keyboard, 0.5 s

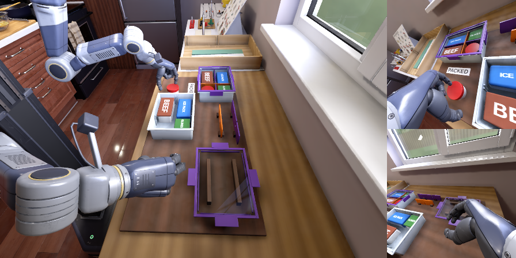R -79 368 258, 2 71 71, 100 0 -4, 20, tips 15 29 125, 23 64 125, 6 64 125, -10 40 66, -22 39 60. L -127 439 717, -3 100 -3, -73 -5 -68, 45, tips 15 -6 124, 16 -88 126, 6 -44 74, -10 -40 66, -21 -39 60. Base. Camera 513, -2 71 70, 100 3 0

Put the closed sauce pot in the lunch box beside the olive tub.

R> a1 L> d14 f17 w13 i2 l2 x1
